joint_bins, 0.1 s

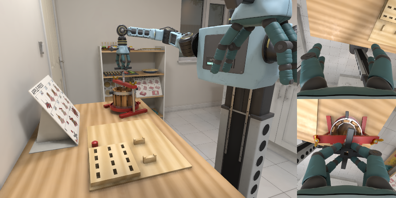R joints 64 114 -60 91 -79 95 -117, 276 -624 1077, 1 0 -100, 13 -99 0, 19, tips 19 -18 130, 19 17 131, -19 18 130, -19 -17 130. L joints 123 66 -96 109 -69 108 -45, 410 290 1167, 0 0 -100, 0 -100 0, 112, tips 19 66 131, 19 -66 131, -19 -66 131, -19 66 131. Torso joints 724. Base. Camera 747 483 1212, -49 -82 -28, -86 51 0

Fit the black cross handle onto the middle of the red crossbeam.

127 128 128 129 126 128 122 8 128 128 128 128 128 128 128 128 128 128 128 128 128 128 128 128 128 128 128 255 128 128 128 128 128 128 128 128 128 128 128 128 128 128 128 128
